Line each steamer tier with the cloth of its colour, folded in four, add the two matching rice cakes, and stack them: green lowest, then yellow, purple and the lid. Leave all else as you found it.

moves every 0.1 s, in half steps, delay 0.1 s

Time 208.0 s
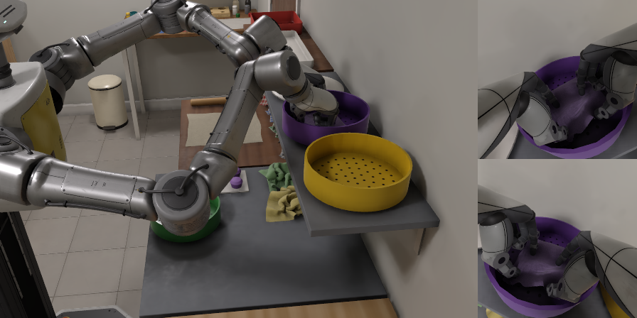C532 R546639505496594534599500513023t514524634i516581635m507547580r489543571e473633422 L545638522503596473401500490024t514478633i517423635m507453581r489457571e449589593

Rt501515497i502485498m500500496r500500497 Lt501484498i501513497
Rt501512497i502486497r500500497 L497500500t501488498m500500497r500500497
R497496500t500504499i500495499m500500497r500500497 L497496500t500497500i500502500m500500497r500500497
R500486500t499499501i499501501m500500497r500500497 L500486500t499502501i499498502m500500497r500500497
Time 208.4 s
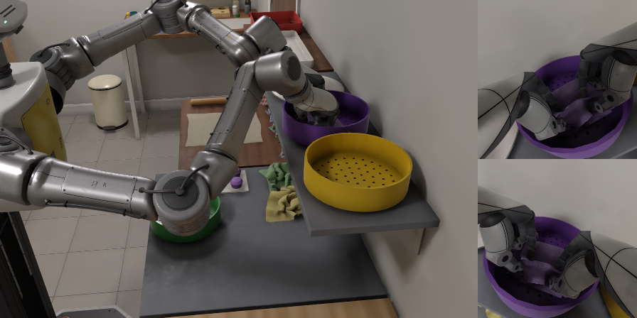C532 R546639505495594534599500513002t517538632i518566633m507547576r489543568e473633422 L544639522503596473400500490003t516463632i518435633m507453576r489457568e449589593

R500474500t499496502i499504502m500500497r500500497 L500476500t499503501i499497502m500500497r500500497
R500466500m500500497r500501497 L499468499m500500497r500499498
R499460499t498490501i499506501m500498505r500500506 L499460501t499506501i499494501m500500503r500500506
R499454496t498490501i499507501m500498505 L498452504t498509501i499491501m500500503
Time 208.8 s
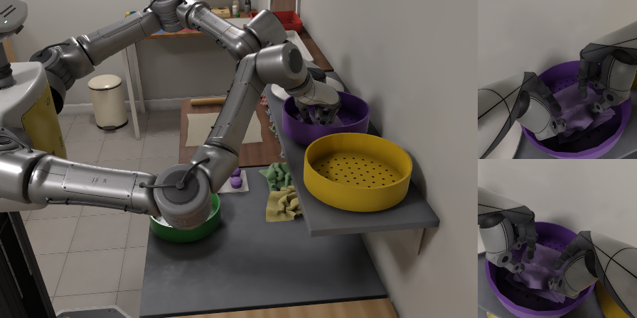C532 R547634505495594534599500513008t516535633i517570635m507547573r489544565e473631423 L545634522503596473400500490007t516466633i517433635m507453572r489456565e449587592

R496464496 L496462504
R497482497m500501502 L496482501m500500502
Lm500500502
Lm500500502
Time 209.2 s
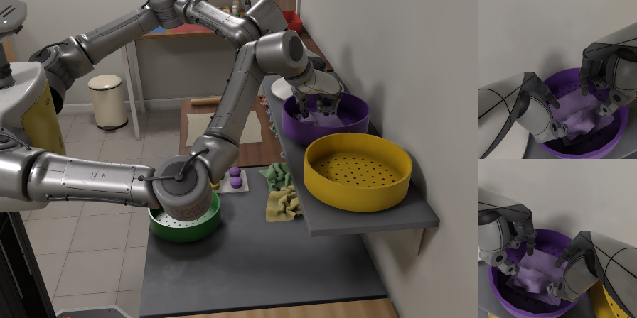C532 R547628504495594534599500513020t514525634i516576636m507546578r489544572e474626424 L545628522503596473400500490020t514475634i516424636m507453576r489457571e448585592

Rm499501502 Lm500500502
Lm500500502
R496494498 L494494500m500500502
R493474493 L491474505m500500502
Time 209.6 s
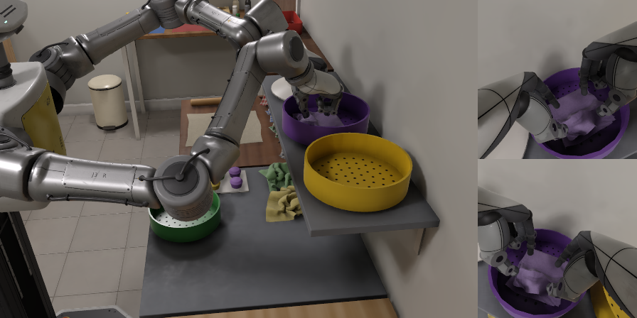C532 R547628504495594534599500513021t514525634i516577636m506547580r489544572e474626424 L545628522503596473400500490021t514475634i516423636m507453579r489457571e448585592

R491452484 L488454511
R484446479 L482446516
R477452480 L474452518
R473464482492498494500 L468464521507504496500
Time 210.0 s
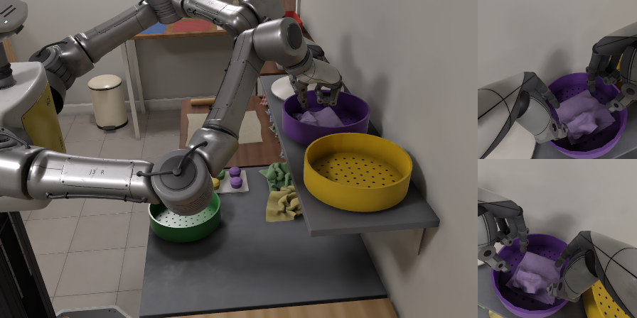C532 R545620501496594534599500513021t514525634i516577636m506547580r489544572e474622423 L543620525503596473401501490021t514475634i516423636m507453580r489457571e446582593

R467474484484494488500 L462474524515508492500
R458480487480492483500 L455480527519510488500
R451480485480492483500 L446484530519510488500e466480536
R440484484478492485500 L436486534520510490500
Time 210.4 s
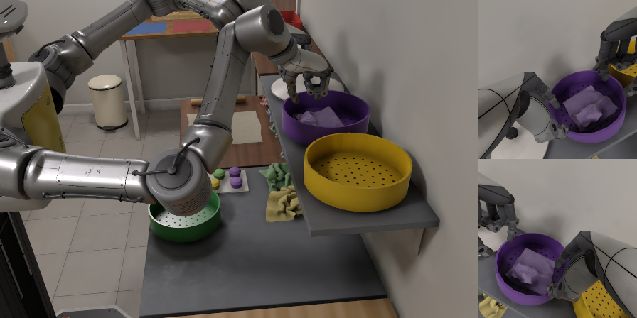C532 R538615497503597523598492518021t514525634i516577636m506547580r489544572e473619419 L535615531509598482400508496021t514475634i516423636m507453580r489457571e440578600

R433486482478492485500 L429486537520510490500
R427490485478492485500 L421490541519510491500
R426494486479492486500 L420494543519510491500
R448498490488496492500 L445496528513508494500
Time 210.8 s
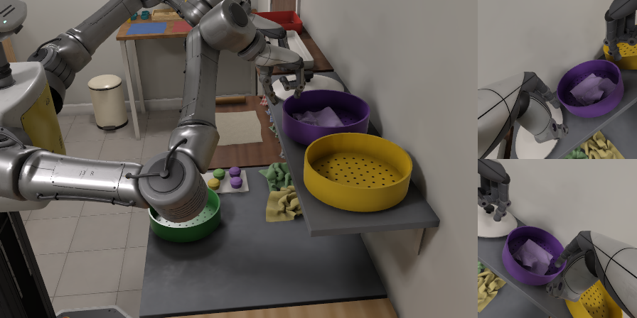C532 R525612493515599508596484525021t514525634i516577636m506547580r489544572e472618413 L520613540516599495401516504021t514475634i516423636m507453580r489457571e430574610

R479500495496498498500 L477498510
R497502497 L497500500
hold
hold
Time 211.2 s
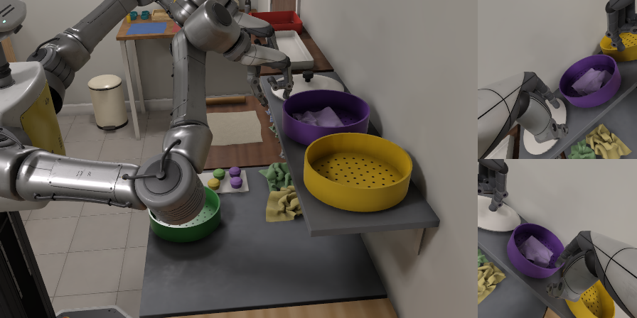C532 R521613492517598505595483527021t514525634i516577636m506547580r489544572e471617411 L516613542518598499402518508021t514475634i516423636m507453580r489457571e425574615

hold
R493494501
R494494500 L496496498
R497496500
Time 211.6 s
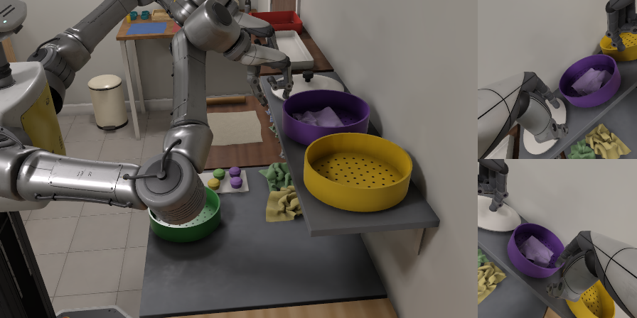C532 R520612493517599505595483527021t514525634i516577636m506547580r489544572e471617411 L515612542518598499402518507021t514475634i516423636m507453580r489457571e425574615

hold
hold
hold
R472516501502498496500 L470516508500502497500
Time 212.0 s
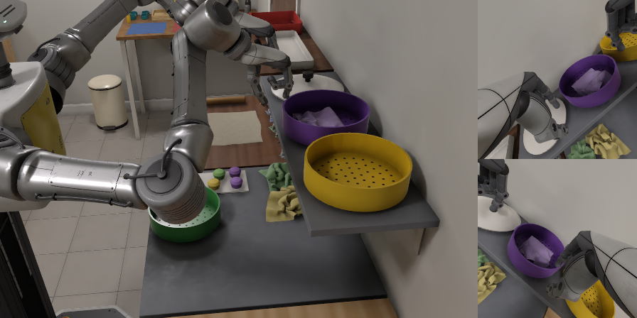C532 R521612493516599505595483527021t514525634i516577636m506547580r489544572e471617411 L516612542518598499402518507021t514475634i516423636m507453580r489457571e425574615

R448536502502498493500e494530478 L447536516499502493500e467518541
R437550505500498492500 L438550521498502491500e462524545
R444552507502496493500 L444552518499504493500
R459560508502496493500 L455560519500504494500
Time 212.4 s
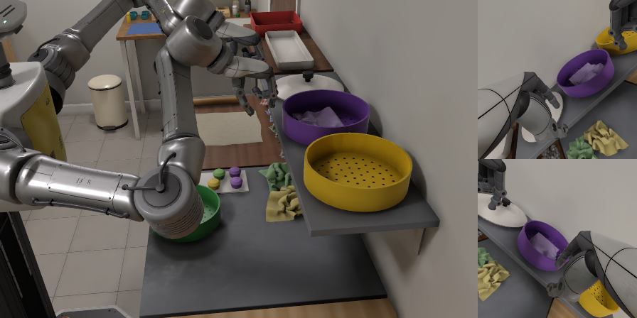C532 R511620494522597506593478528021t514525634i516577636m506547580r489544572e470622408 L506620546522597498403523509021t514475634i516423636m507453580r489457571e419576622

R471564507503496494500 L469564517500504494500
R478570509 L479570516499504496500
R484574509500498500500 L484576518
R487580512500496500500 L485582516500504500500
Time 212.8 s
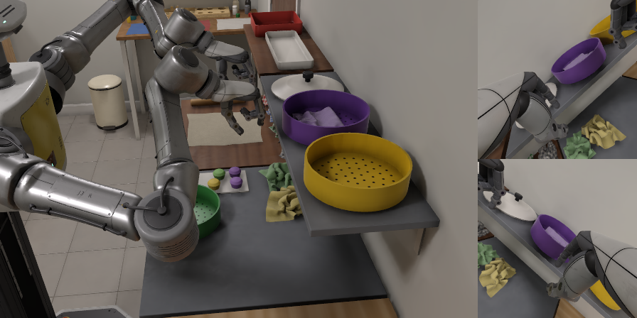C532 R506634496525597508592474530021t514525634i516577636m506547580r489544572e469633405 L501634550526596497404527511021t514475634i516423636m507453580r489457571e414585629

R488586514500496500500 L488586516e499546520
R489592512500496500500 L489590515500504500500e502548514
R491594511500496500500 L491594514
R492594512500496500500e481556493 L492594510500504500500
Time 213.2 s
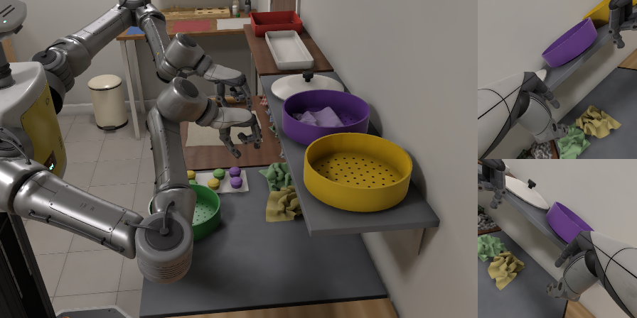C532 R504653499525597509591474532021t514525634i516577636m506547580r489544572e466645405 L499653553526596497405527514021t514475634i516423636m507453580r489457571e414595633

R495592512 L497592506499504501500
R498590515500498503500 L500588503500502503500
R502588517498498504500 L503588500501500504500
R506586516498500504500 L507586499501500507500e527548489
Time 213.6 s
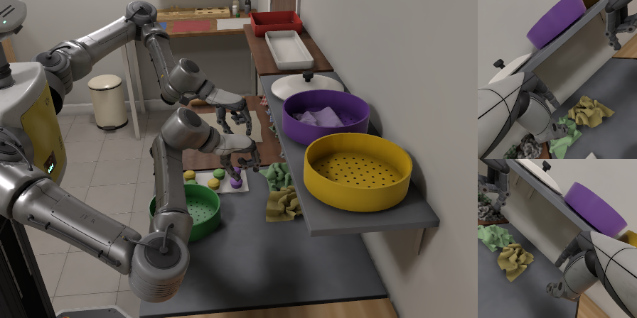C532 R503672502523597509591475534021t514525634i516577636m506547580r489544572e462657404 L498672555525597496404525515021t514475634i516423636m507453580r489457571e416607635

R511588515500500506500 L513588499e527544489
R515586516500500506500 L517586501501500504500e528548486
R519586518498500504500 L520586501503500506500
R520588519497500506500e490532522 L524586500501500507500
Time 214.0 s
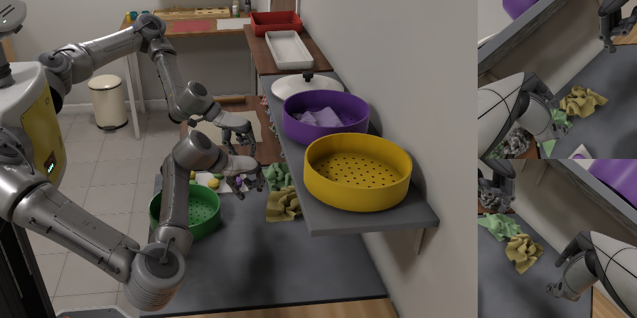C532 R506691506519598507592480535021t514525634i516577636m506547580r489544572e459666407 L501691555520598497403521516021t514475634i516423636m507453580r489457571e421617633

R522580518498500504500e492526524 L524580500
R515550511500500503500 L514550501500500503500
L503516500
hold
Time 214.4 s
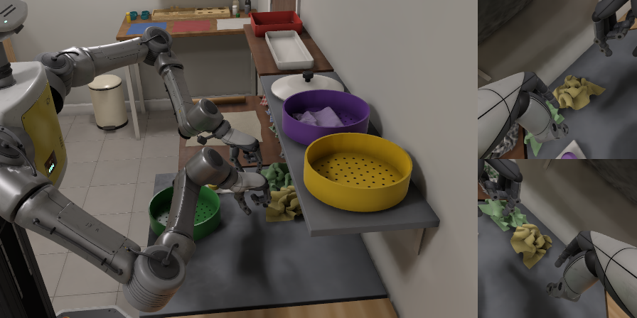C532 R510705509516599506592483535021t514525634i516577636m506547580r489544572e457672411 L506705555517599497403517516021t514475634i516423636m507453580r489457571e425627630

hold
R499498499
hold
R500500497 L501500499
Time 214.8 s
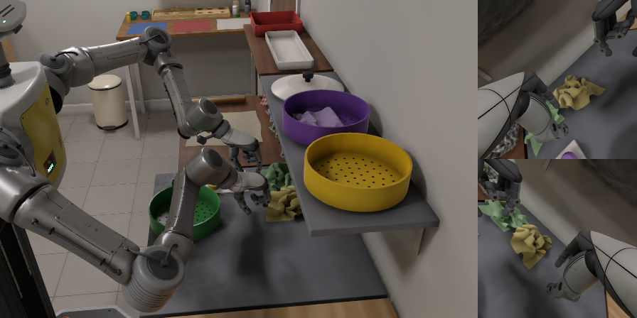C532 R510705509516598506592483535021t514525634i516577636m506547580r489544572e457672411 L505705555517599497403517516021t514475634i516423636m507453580r489457571e425627630

R503500497 L503500497
R503500497 L503498497
hold
hold
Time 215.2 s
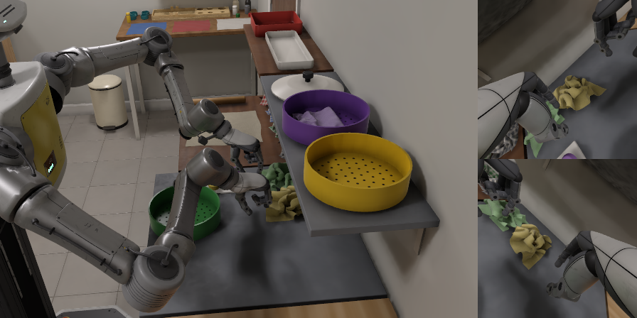C532 R511705509516598506592483535021t514525634i516577636m506547580r489544572e457672411 L506705555517599497403517516021t514475634i516423636m507453580r489457571e426627629

hold
R506520513498504504500
R517540528497508508500
R522548537497510511500
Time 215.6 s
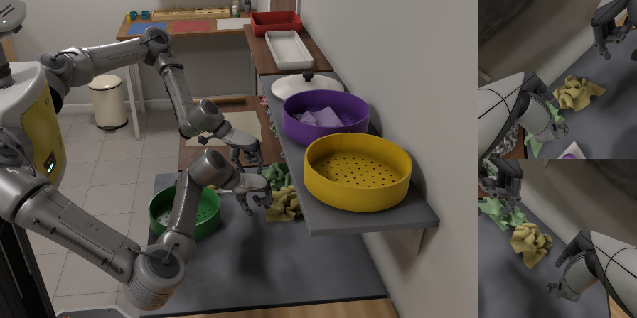C532 R512708511514599505593485533021t514525634i516577636m506547580r489544572e457672413 L506705555517599497403517516021t514475634i516423636m507453580r489457571e426627629

R524542535498510510500
R525536534498510510500
R525532531497510508500 L497498497
R531528531497508508500e511492560
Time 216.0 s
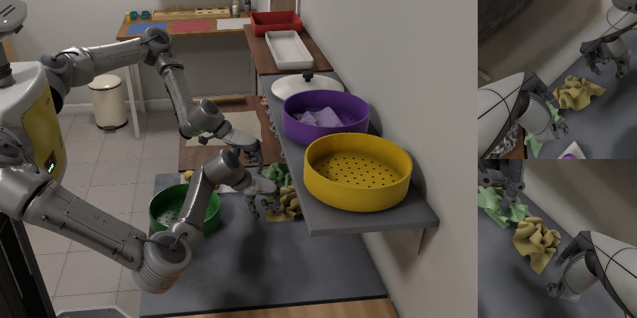C532 R517717519506600502596493527021t514525634i516577636m506547580r489544572e458675425 L506705555517599497403517516021t514475634i516423636m507453580r489457571e426627629

R534524531498508507500e511488557
R533522527500508506500
R527520521500506506500
R516520512
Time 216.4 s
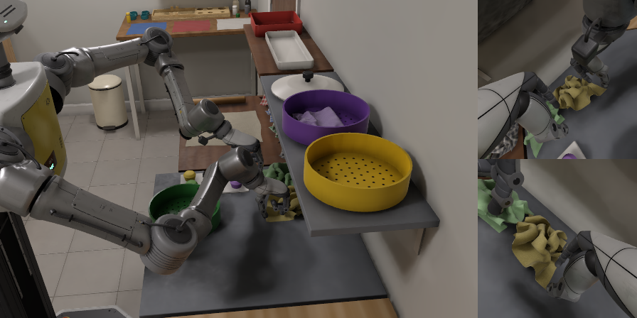C532 R524723525500600500598500521021t514525634i516577636m506547580r489544572e460673437 L506705555517599497403517516021t514475634i516423636m507453580r489457571e426627629

R506518503
R499514499
R499508499
R499504499
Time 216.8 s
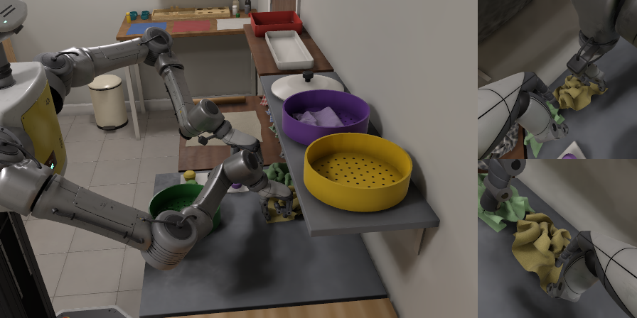C532 R526727526500600500598500521021t514525634i516577636m506547580r489544572e460674441 L506705555517599497403517516021t514475634i516423636m507453580r489457571e426627629

hold
hold
Rt500503500i500497500
R496504498t501507499i501493499m500500498r500500498
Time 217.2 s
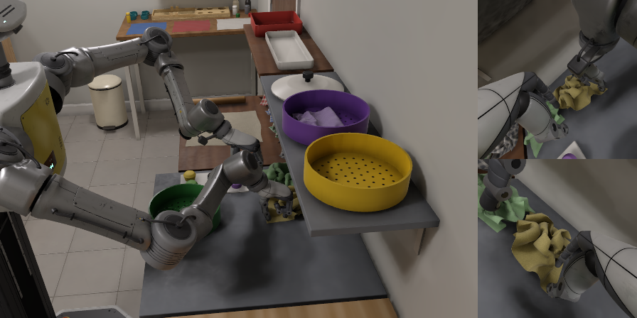C532 R526727526500600500598500521021t514525634i516576636m506547580r489544572e459674441 L506705555517598497403517516021t514475634i516423636m507453580r489457571e426627629

Rt501511498i501489498m500500496r500500497
Rt501509498r500500497
Rt500506499m500500497r500500497
R499502499t499504499i500496499m500500497r500500497
